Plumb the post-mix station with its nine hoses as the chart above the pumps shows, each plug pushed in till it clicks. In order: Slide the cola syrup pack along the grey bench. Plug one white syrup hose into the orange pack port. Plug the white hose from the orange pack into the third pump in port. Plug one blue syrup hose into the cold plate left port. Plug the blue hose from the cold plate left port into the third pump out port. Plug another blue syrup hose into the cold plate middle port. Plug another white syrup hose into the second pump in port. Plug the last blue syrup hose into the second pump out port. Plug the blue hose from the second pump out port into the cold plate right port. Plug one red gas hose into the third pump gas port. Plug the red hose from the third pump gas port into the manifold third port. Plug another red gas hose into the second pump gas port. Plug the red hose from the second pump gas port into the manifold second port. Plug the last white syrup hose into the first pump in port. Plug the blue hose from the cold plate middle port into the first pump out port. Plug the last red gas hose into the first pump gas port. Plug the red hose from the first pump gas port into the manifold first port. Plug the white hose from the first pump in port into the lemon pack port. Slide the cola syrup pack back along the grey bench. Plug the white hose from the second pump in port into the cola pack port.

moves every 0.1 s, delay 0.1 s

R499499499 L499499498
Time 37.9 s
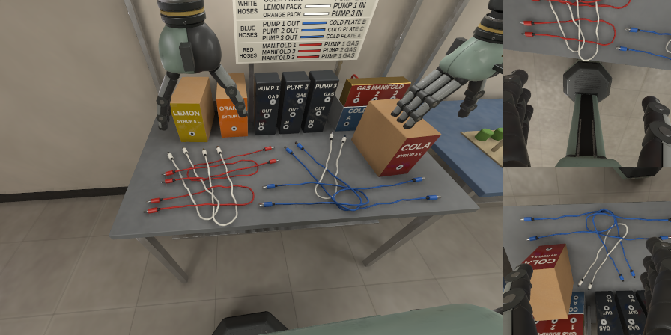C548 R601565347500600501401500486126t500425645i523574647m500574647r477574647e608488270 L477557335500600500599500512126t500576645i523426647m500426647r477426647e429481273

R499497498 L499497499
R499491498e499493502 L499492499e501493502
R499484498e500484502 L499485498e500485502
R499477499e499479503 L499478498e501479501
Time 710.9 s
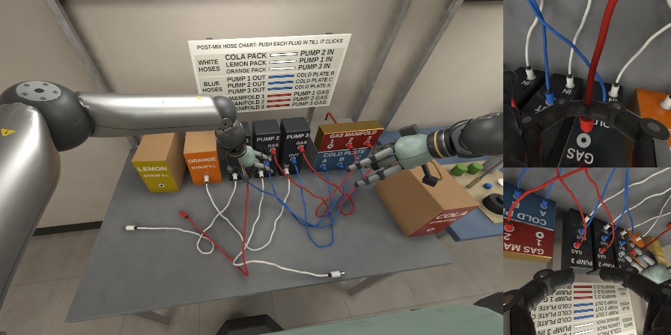C548 R583602349455574549426500433025t500478629i523602629m500521631r477602629e644560246 L496642371517595527403521488000t500508628i523416642m500496630r477412641e427544311

Lt500483488i500502501r500502501
Lt500486491i500505502m500522483r500505503
Lt500489494i500505502m500517488r500506503
Lt500491495i500505502m500515490
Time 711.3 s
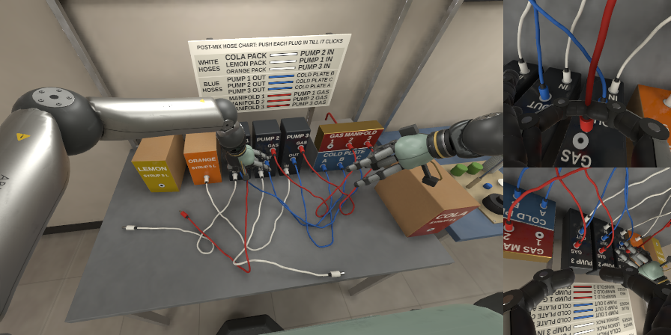C548 R583602349455574549426500433025t500478629i523602629m500521631r477602629e644560247 L495644375516594529403521486000t500508628i523419644m500496630r477415642e429546311

hold
Li500501501m500514490r500503501
L499499499t500493496i500498499m500511493r500501500
L499499501502501500500t500496498i500494497m500507496r500497498
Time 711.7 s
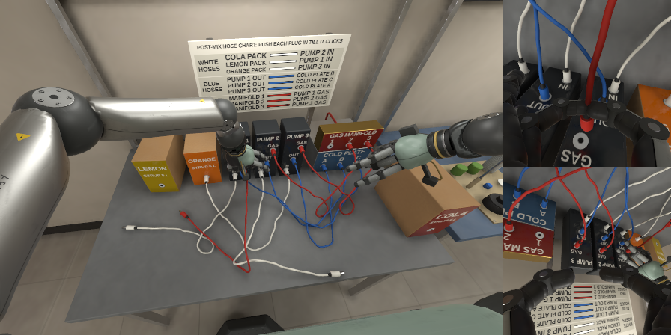C548 R583602349455574549426500433025t500478629i523602629m500521631r477602629e644560246 L495644375516594529403520487000t500508628i523423645m500496631r477421645e429546311

L499499503503502500500t500497499i500491495m500505497r500492496
L498499503504503500500i500489494r500490495
L498499504504503500500i500490495r500491495
L499499504504503500500i500493496r500493496
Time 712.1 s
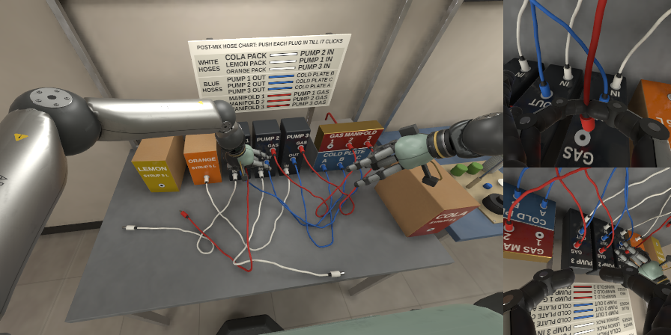C548 R583602349455574549426500433025t500478629i523602629m500521631r477602629e644560247 L495644376517593533403521491000t500509629i523413640m500494632r477413641e428546311

L499499504505503501500i500496497r500495497
L499498504i500498498
L498498505502501500500r500498499
L498499506
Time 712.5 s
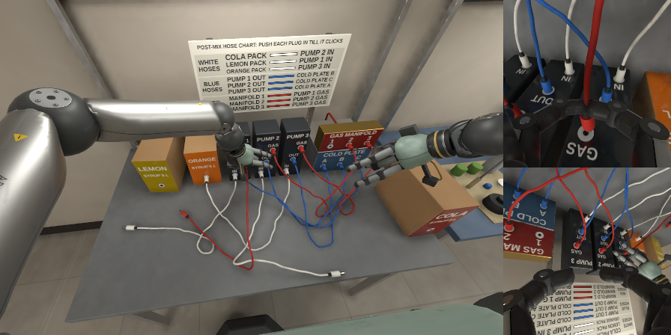C548 R583602350455574549426500433025t500478629i523602629m500521631r477602629e644560247 L495643379517591537402520495000t500509629i523408637m500494632r477407637e428546311

L498500506r500498498
L498499507500498500500i500499500r500497497
L497498509500496499500
L495498511500494499500i500499499r500495496
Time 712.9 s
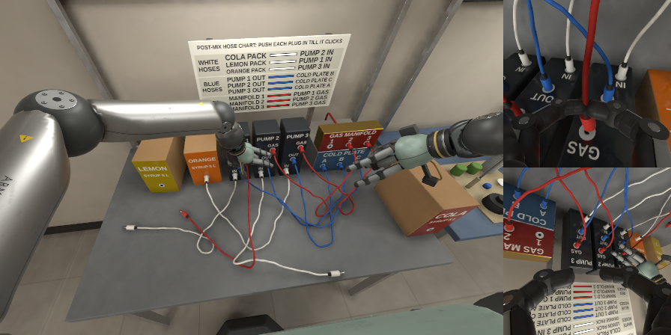C548 R583602350455574550426500433025t500478629i523602629m500521631r477602629e644560247 L495644381517591537402520495000t500508629i523406636m500493632r477407637e429547312

L493499513499493500500i500499499
L492499515m500509495
L490497517501497500500i500498499
L487497520t500497498m500511495r500496497
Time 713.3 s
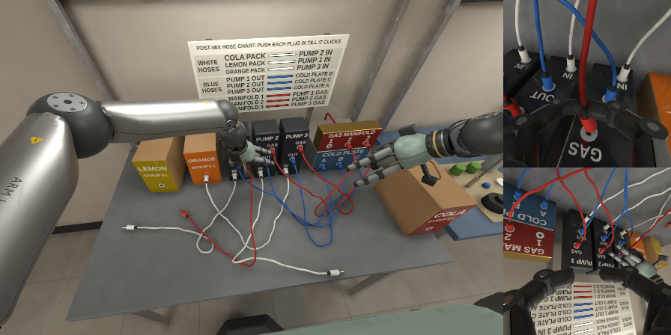C548 R582602350455574550426500433025t500478629i523602629m500521631r477602629e644560249 L495644383516592536403521489000t500507628i523405635m500491632r477405636e431548313

L492499515
L490496515t500496498m500513493
L497496508m500514492r500499499
L498496505t500495497m500514491
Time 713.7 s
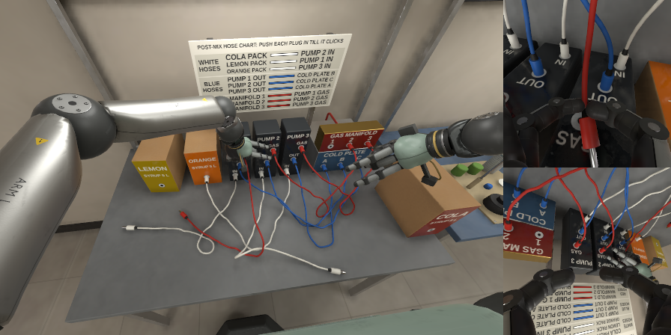C548 R583602350455574549426500433025t500478629i523602629m500521631r477602629e645560247 L493644388515592537403521488000t500508628i523404635m500490634r477401633e433549311

L498496503t500494497m500515490
L499498499m500516490r500501501
L500499495t500493497r500502502
L500500494499499499500m500517489e502496500
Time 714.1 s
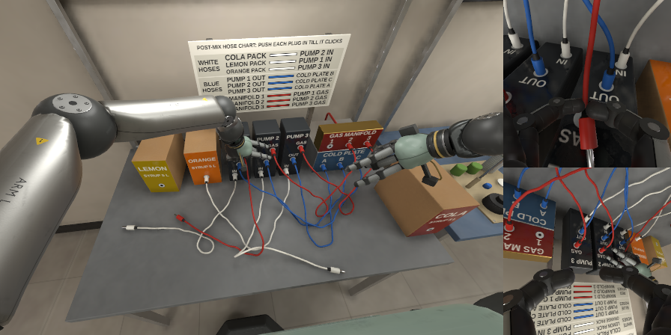C548 R583602350455574550426500433025t500478629i523602629m500521631r477602629e644560247 L493643388515591538403520488000t500508628i523404635m500490633r477403634e433549312

L500499494t500492496i500501500m500518488r500501500e502497500
L500498497
L499499500t500491495i500502501m500520487r500500499
Li500504503m500520486r500504503
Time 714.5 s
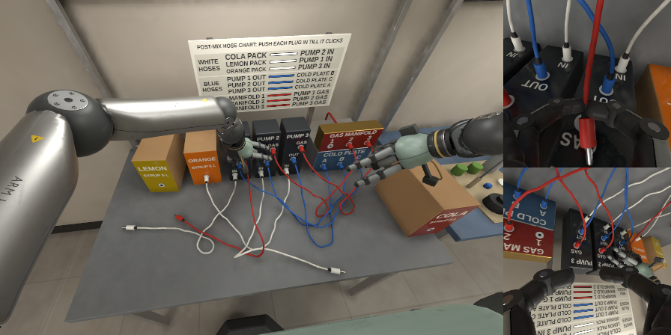C548 R583602350455574550426500433025t500478629i523602629m500521631r477602629e644560247 L493643386515591538403521487000t500508628i523405635m500490633r477405635e432547312

hold
Lt500490494i500504503m500522485r500504503
L498499500
Lt500489493i500502501m500523483r500503502
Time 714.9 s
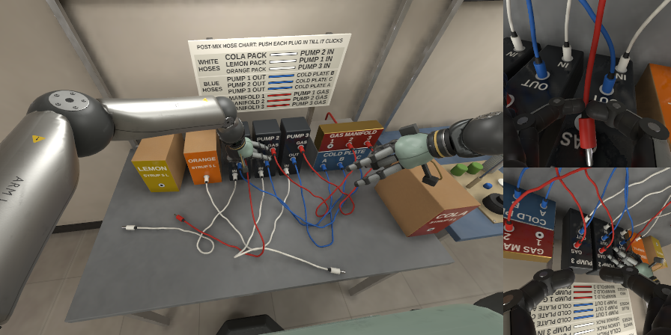C548 R583602350455574549426500433025t500478629i523602629m500521631r477602629e644560247 L494643386515591538403521487000t500508628i523409638m500491633r477409638e432548312

hold
Lt500488492i500502501m500524482r500502501
hold
Lt500487492i500502501m500525481r500502501
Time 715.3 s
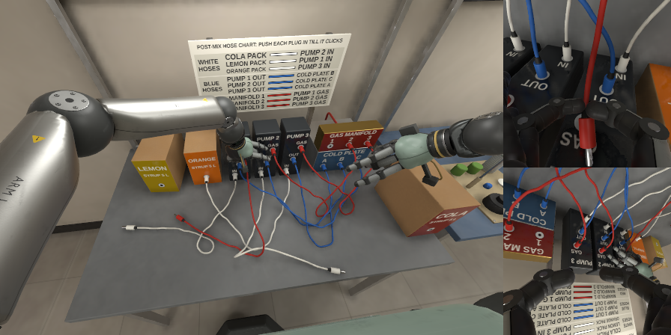C548 R583602350455574549426500433025t500478629i523602629m500521631r477602629e644560247 L493643387515591538403521487000t500508628i523411639m500491633r477412640e432548312

Lt500487491m500526480
Li500502501r500502501
Lt500486491m500527479
Lt500485490i500502501m500528478r500502501
